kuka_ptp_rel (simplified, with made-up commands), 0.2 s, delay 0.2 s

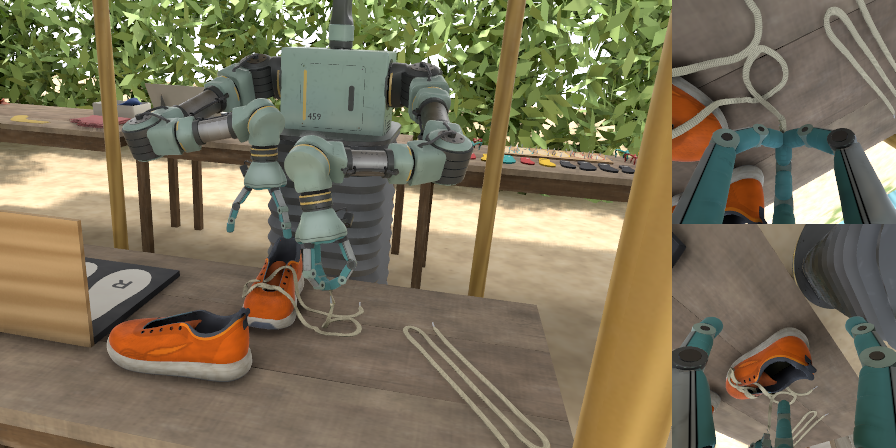R joints 67 29 -78 132 115 -125 30, 353 -83 127, 5 6 -100, -37 93 4, 142, tips 0 -82 146, 71 41 146, -71 41 146. L joints 72 18 -80 83 100 -123 21, 574 117 98, 16 23 -96, -13 97 21, 0, tips 0 6 134, 6 -5 134, -5 -3 134. Torso joints 398. Base. Camera 1478 313 535, -93 -19 -32, -22 97 5

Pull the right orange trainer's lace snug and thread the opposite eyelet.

L: PTP_REL {A1 -0.87, A2 -0.56, A3 -0.53, A4 -1.79, A5 -3.72, A6 0.32, A7 -17.54}
